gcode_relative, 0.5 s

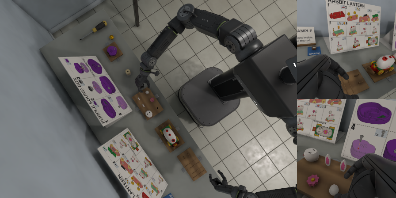R 475 -312 819, 0 54 -84, 100 0 0, 21, tips 13 16 105, 13 62 105, 5 36 62, -8 34 56, -18 33 50. L 435 285 927, -24 -72 -65, -97 14 20, 21, tips 13 -16 105, 13 -63 106, 5 -36 62, -9 -34 55, -18 -33 50. Base. Camera 559 -168 2058, -5 -7 -100, -82 57 1

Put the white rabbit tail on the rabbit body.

T1 G91 G1 X-0.6 Y15.5 Z-23.9 A-0.4 B0.4 C0.0 S20.4
